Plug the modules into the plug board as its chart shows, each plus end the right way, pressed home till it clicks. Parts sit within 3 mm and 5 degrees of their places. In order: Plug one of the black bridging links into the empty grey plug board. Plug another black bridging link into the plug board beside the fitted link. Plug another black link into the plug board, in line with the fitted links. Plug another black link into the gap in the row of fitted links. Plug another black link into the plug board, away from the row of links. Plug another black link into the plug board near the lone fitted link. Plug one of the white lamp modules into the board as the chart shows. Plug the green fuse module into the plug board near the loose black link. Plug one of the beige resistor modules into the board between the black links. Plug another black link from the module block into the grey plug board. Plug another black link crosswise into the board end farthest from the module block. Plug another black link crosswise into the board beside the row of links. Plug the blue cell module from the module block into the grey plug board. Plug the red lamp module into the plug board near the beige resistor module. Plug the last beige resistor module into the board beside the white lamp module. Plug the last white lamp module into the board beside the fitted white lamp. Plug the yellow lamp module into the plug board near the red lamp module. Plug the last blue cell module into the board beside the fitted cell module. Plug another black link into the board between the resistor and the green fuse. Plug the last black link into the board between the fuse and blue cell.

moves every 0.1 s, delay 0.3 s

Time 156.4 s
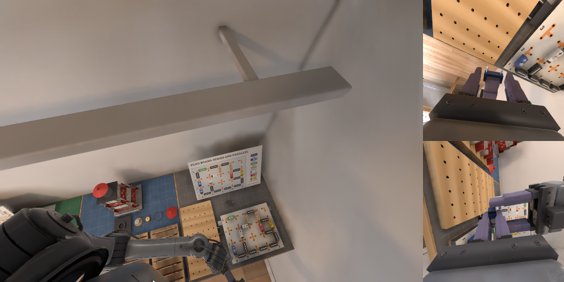C561 R515727213448529580484404525015e541638126 L515727213516596476584500555052e421652233

R515496495497496485500 L494495534502507499500
R514500513494492474500 L501500547505514499500
R511503522492490470500 L509505554507520499500
R508505522490488470500 L516508553508524498500e529504528
R505506520489486471500 L517510553509526499500
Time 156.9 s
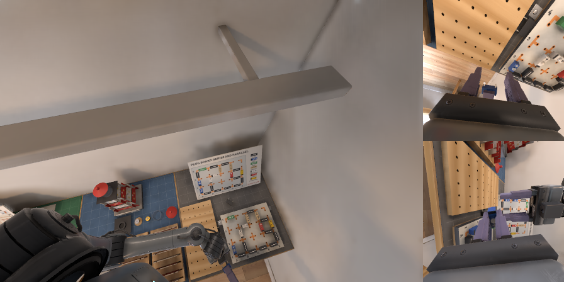C561 R521726212451545575462412528015e542632119 L513726227515596477589497545052e421652235

R504506519489484472500 L516510554509528500500
R505505519488482473500 L517509554509529500500
R505504518487481475500 L517510553509529500500
R505504517486479477500 L516511553508528501500
R505505518485478478500 L516512551507527502500
